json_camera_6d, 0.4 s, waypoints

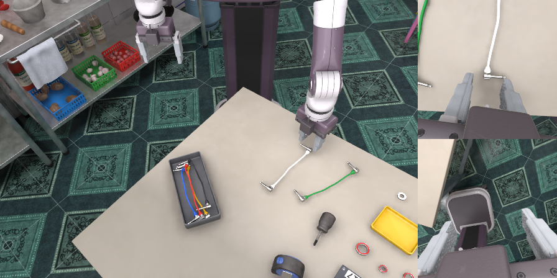R -137 -246 978, 9 60 79, -98 -6 17, 94. L 292 6 933, 10 60 79, -64 -57 51, 40. Camera 832, -9 -60 -79
{"right": {"position": [-0.137, -0.246, 0.978], "rotation": [-0.151, 0.795, -0.587, -0.984, -0.064, 0.166], "gripper": 0.094}, "left": {"position": [0.292, 0.006, 0.933], "rotation": [-0.763, 0.555, -0.331, -0.639, -0.571, 0.515], "gripper": 0.040}}

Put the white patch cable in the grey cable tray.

{"right": {"position": [-0.137, -0.246, 0.978], "rotation": [-0.151, 0.795, -0.588, -0.984, -0.065, 0.166], "gripper": 0.094}, "left": {"position": [0.290, 0.042, 0.970], "rotation": [-0.721, 0.592, -0.361, -0.686, -0.535, 0.492], "gripper": 0.028}}
